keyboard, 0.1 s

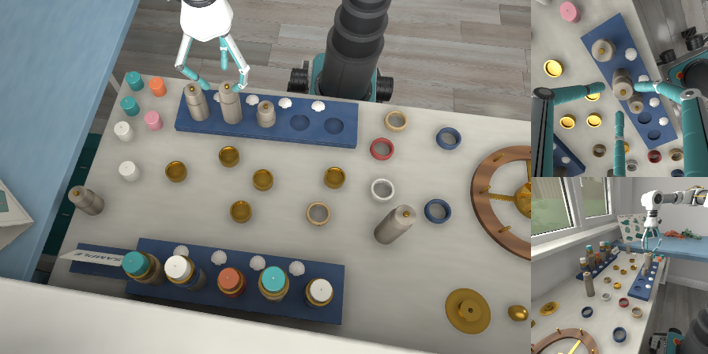R -102 614 467, 2 100 0, 91 -2 41, 51, tips 0 -32 199, 28 16 199, -28 16 200. Base. Camera 779, -2 92 38, 100 3 0

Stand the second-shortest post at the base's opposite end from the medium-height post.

> a18 f3 s13 q2 j1
